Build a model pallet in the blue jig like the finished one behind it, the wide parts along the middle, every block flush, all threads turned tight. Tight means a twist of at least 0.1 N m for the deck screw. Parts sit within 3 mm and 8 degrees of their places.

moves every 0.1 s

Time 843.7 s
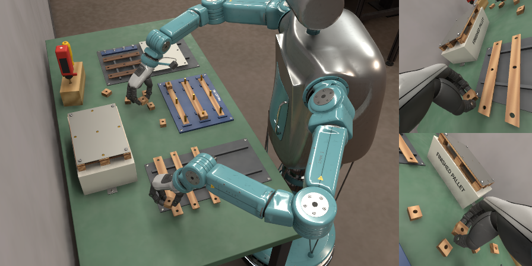C544 R446738542501600502420502439024t515523624i521562625m504563625e512685608 L475738431500600500594500466018t515472624i521440625m504439625e560687382

R527492527500507499500 L505495563500486500500
R527492527500507499500 L505495562500485500500
R527493527500507499500 L505495563500485500500
R527494528500507500500 L505496563500485500500e453520538
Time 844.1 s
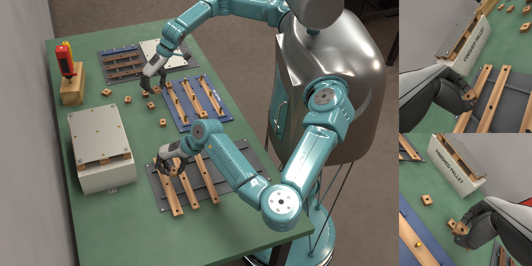C544 R457735554501600502414502448024t515523624i521562625m504563625e521683622 L478736458500600500599500487018t515472624i521440625m504439625e545696392

R527495528500508500500t500509499i500494499m500496499 L505496563500485500500
R527495527501508499500 L505495562500484500500
R527495527501507499500 L506495563500485500500
R527497527500506500500 L506496563500486500500
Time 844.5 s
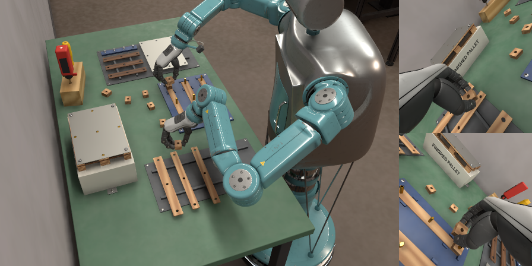C544 R469733566501600502409502458025t515523625i522562625m504563625e532681633 L480734484500600500600500509018t515472624i521440625m504439625e525703414

R525499525500505500500 L506497563500487500500e469504569
R523500523500505499500 L506498563500488499500e472490567
R520502520500504499500 L506499561500489500500e475478562
R518504517500503500500 L506502557500491500500e481474558
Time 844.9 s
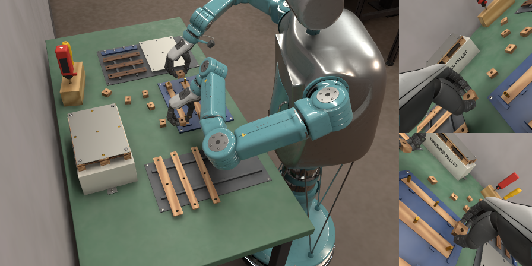C544 R479733575502600502407502464025t515523625i522562625m504563625e544679640 L482733510500600500597500526018t515472624i521440625m504439625e513700442

R514507513500502500500 L505506549500493500500e489477549
R510510509 L503510539501495500500e495481539
R505511505500501499500 L502514524501497500500e497487523
R501509502 L501515511501498500500e498492511
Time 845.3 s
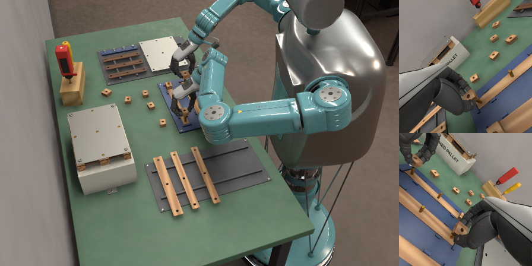C544 R482737579502600502406502466025t515523625i522562625m504563625e550679643 L484738525501600500595500533018t515472624i521440625m504439625e510692459

R500506500 L500510503e499496504
hold
hold
hold
L500500500
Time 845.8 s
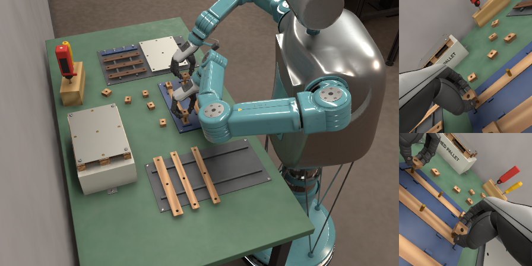C544 R482738578502600502406503466025t515523625i522562625m504563625e550680643 L484740525501600500594499533018t515472624i521440625m504439625e510691460

hold
L501499500
L501499501
L501499501
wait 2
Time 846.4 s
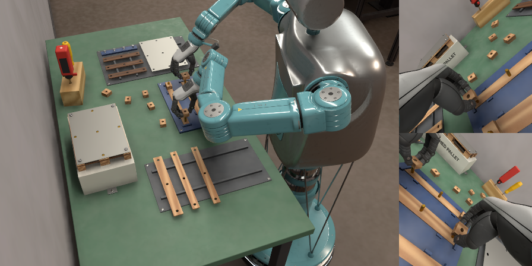C544 R482738578502600502406503466025t515523625i522562625m504563625e549680643 L484739525501600500594499533018t515472624i521440625m504439625e510691460

R499503503499502502500 L499501499499501500500
R499506506499504503500 L499502498499502501500
R500506505 L499503498
R501504501 L499503499
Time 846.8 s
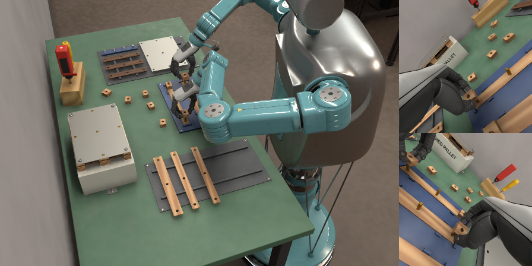C544 R482740580500600501405500469025t515523625i522562625m504563625e551680643 L484740525500600499595501531018t515472624i521440625m504439625e510691460

R500503500 L499504500
R500504500 L500504500
L501503500
R500502500
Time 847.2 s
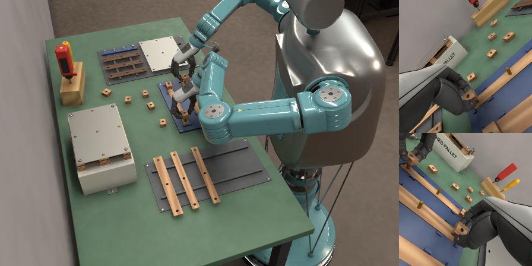C544 R482741580500600501405500469025t515523625i522562625m504563625e551680643 L484741525499600500595501532017t515471624i521440625m504439625e510692460

hold
hold
L500502500
L499502499
L500502499
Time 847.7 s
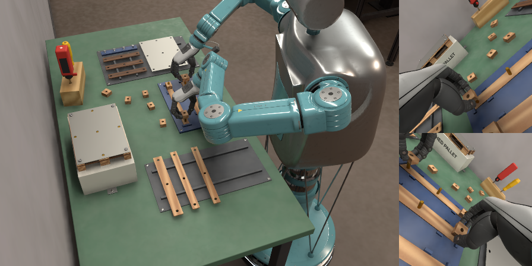C544 R482741580500600501405500469025t515523625i522562625m504563625e551680643 L483741525500600500595501531017t515472624i521440625m504439625e510692459

L501502499
L502502499
L502502500
L502502501
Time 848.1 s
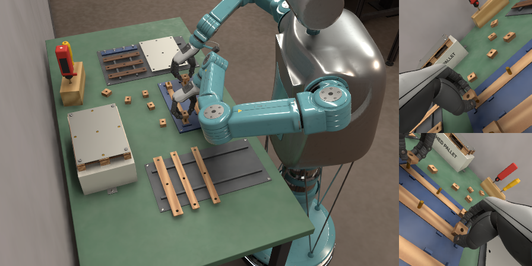C544 R482741580500600501405500469025t515523625i522562625m504563625e551680643 L484741524499600500595501532017t515472624i521440625m504439625e510692459

L501502502
Rt502510498i499494498m500497499 L499502502
hold
L498501499
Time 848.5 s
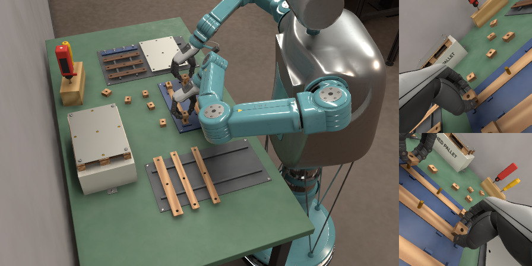C544 R482741580500600501405500469025t516523625i521562625m504563625e551680643 L484741525500600499595500532018t515472624i521440625m504439625e510692460

hold
L500501499
L501501500
L501501500
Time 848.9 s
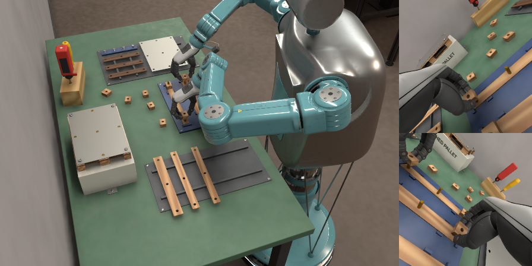C544 R482741580500600501405500469025t516523625i521562625m504563625e551680643 L484742525500600499595501532018t515472624i521440625m504439625e510692460

hold
hold
Rt500510498
R500501500 L500501500
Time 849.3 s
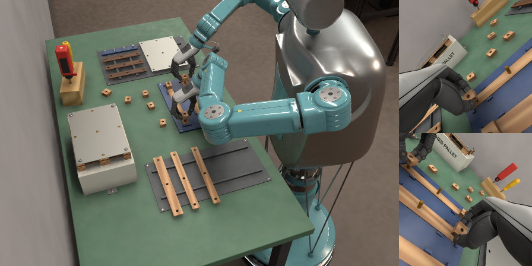C544 R482741580500600501405500469025t516523625i521562625m504563625e551680643 L484742525500600499595501532018t515472624i521440625m504439625e510692460

R500506500 L500505500
R500511500 L500510500
R500512500 L500512500
R499510500 L500511500
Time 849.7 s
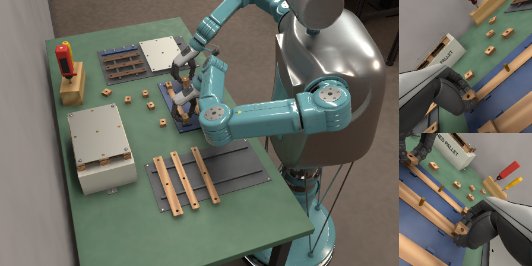C544 R482745580500600501405500469025t515523625i521562625m504563625e551682643 L484745525500600499595500531018t515472624i521440625m504439625e510694460

R500506500
L500502500
hold
hold
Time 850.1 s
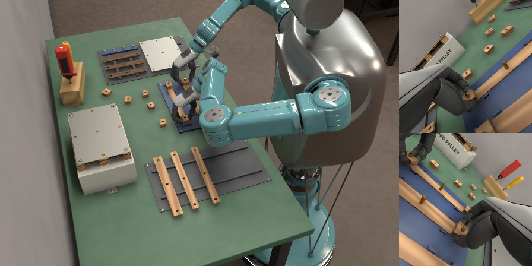C544 R482746580500600501405500469025t515523625i521562625m504563625e550682643 L484747525500600499595501532018t515472624i521440625m504439625e511695460

R500501500t500505499i500497499m500498500 L500501500t501494499i499505499m500502500
R499502500t501500500i500499500m500499500 L500502500t500501500i500501500m500501500
R500502500t500499500i500501500m500501500 L500502500i500499500m500499500
R500501500t500499500i500502500m500502500 Lt500501500i500498500m500498500
